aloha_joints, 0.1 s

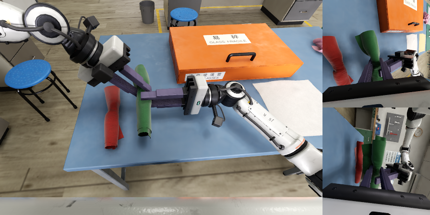R joints 28 31 -42 95 -53 56 -172, 412 46 114, -9 100 1, 0 -1 100, 26. L joints 113 45 -118 113 -63 41 59, 445 55 115, 10 -57 -82, 7 -82 57, 27. Torso joints 302. Base. Head 0 55. Camera 142 0 460, 57 0 -82, 0 -100 0
[1.967, 0.785, -2.059, 1.964, -1.107, 0.714, 1.027, 0.21, 0.493, 0.539, -0.737, 1.665, -0.925, 0.984, -3.007, 0.20, 0.302, 0.000, 0.000, 0.000, -0.001, 0.959]

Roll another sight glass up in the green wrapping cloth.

[1.975, 0.784, -2.067, 1.972, -1.124, 0.710, 1.039, 0.18, 0.492, 0.540, -0.734, 1.664, -0.920, 0.987, -3.010, 0.17, 0.302, 0.000, 0.000, 0.000, 0.000, 0.959]
